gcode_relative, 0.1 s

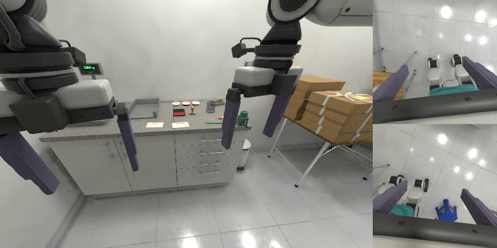R 345 -275 375, 0 0 -100, 0 -100 0, 128. L 365 76 364, 0 0 -100, 0 -100 0, 128. Base. Head -20 30. Camera 155 -32 566, 81 -30 -50, -35 -94 0

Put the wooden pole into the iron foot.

M100 (base) 18.9 0.7 3.4
